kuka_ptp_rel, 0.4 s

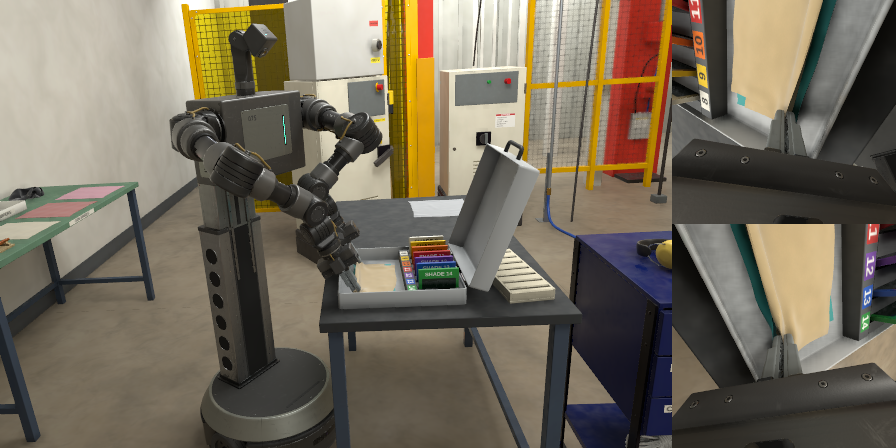R joints 83 25 -122 102 -32 -30 32, 544 -121 34, 39 26 -88, 73 50 47, 3. L joints 86 -17 -130 101 -78 -23 158, 428 50 35, 38 27 -88, -73 -50 -47, 2. Torso joints 793. Base. Camera 1345 -1191 662, -59 74 -31, 79 61 -6

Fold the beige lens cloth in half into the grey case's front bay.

R: PTP_REL {A1 -0.22, A2 0.13, A3 -0.08, A4 -0.02, A5 0.25, A6 -0.12, A7 -0.27}
R: GRIP(4.7)
L: PTP_REL {A1 -0.30, A2 -0.05, A3 -0.18, A4 -0.29, A5 0.11, A6 -0.18, A7 -0.12}
L: GRIP(0.0)
